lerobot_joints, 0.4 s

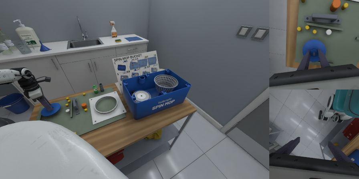R joints 120 73 -86 128 -62 110 -120, 301 -300 322, 0 0 -100, 0 100 0, 128. L joints 72 105 -102 64 -72 66 -59, 167 759 56, 0 0 -100, -22 -98 0, 35. Torso joints 392. Base. Head 34 40. Camera 140 48 570, 63 43 -65, 56 -83 0
{"right_j1.pos": 119.6, "right_j2.pos": 73.2, "right_j3.pos": -86.0, "right_j4.pos": 127.5, "right_j5.pos": -62.4, "right_j6.pos": 109.7, "right_j7.pos": -120.5, "right_grip.pos": 100, "left_j1.pos": 72.2, "left_j2.pos": 105.2, "left_j3.pos": -102.5, "left_j4.pos": 63.6, "left_j5.pos": -71.7, "left_j6.pos": 65.8, "left_j7.pos": -58.6, "left_grip.pos": 27, "t1.pos": 391.6, "forward.pos": 0.0, "left.pos": 0.0, "turn_left.pos": 0.0, "pan.pos": 34.3, "tilt.pos": 40.2}

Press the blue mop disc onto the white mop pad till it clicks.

{"right_j1.pos": 119.6, "right_j2.pos": 73.2, "right_j3.pos": -86.0, "right_j4.pos": 127.5, "right_j5.pos": -62.4, "right_j6.pos": 109.7, "right_j7.pos": -120.5, "right_grip.pos": 100, "left_j1.pos": 69.8, "left_j2.pos": 108.6, "left_j3.pos": -89.7, "left_j4.pos": 76.8, "left_j5.pos": -79.3, "left_j6.pos": 73.2, "left_j7.pos": -46.0, "left_grip.pos": 19, "t1.pos": 391.7, "forward.pos": 0.1, "left.pos": -0.1, "turn_left.pos": 0.0, "pan.pos": 34.3, "tilt.pos": 40.2}
